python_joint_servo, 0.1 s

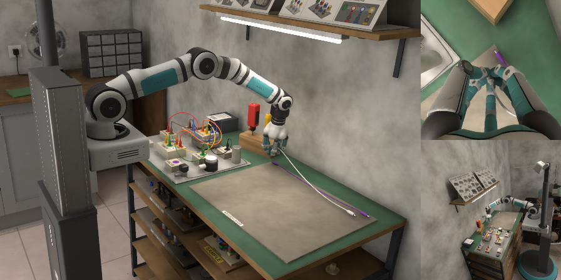R joints 6 66 55 11 58 78, 775 -27 75, 4 16 -99, 0 -99 -16, 4, tips 0 -14 142, 10 -3 146, 5 7 143, -5 7 143, -11 -3 145. Torso joints 750. Base. Camera -358 -1290 817, 50 78 -38, 85 -53 2
arm.servo_j([0.097, 1.160, 0.955, 0.198, 1.008, 1.369])
arm.gripper.move(0.004)
arm.move_thumb(0.000, -0.014, 0.142)
arm.move_index(0.010, -0.003, 0.146)
arm.move_middle(0.005, 0.007, 0.143)
arm.move_ring(-0.005, 0.007, 0.143)
arm.move_little(-0.011, -0.003, 0.145)
torso.move(0.750)
base.move(0.000, 0.000, 0.000)

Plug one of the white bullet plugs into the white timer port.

arm.servo_j([0.084, 1.043, 1.033, 0.172, 1.036, 1.365])
arm.gripper.move(0.029)
arm.move_thumb(0.000, 0.010, 0.124)
arm.move_index(-0.032, 0.011, 0.100)
arm.move_middle(-0.017, -0.024, 0.106)
arm.move_ring(0.016, -0.023, 0.108)
arm.move_little(0.029, 0.009, 0.102)
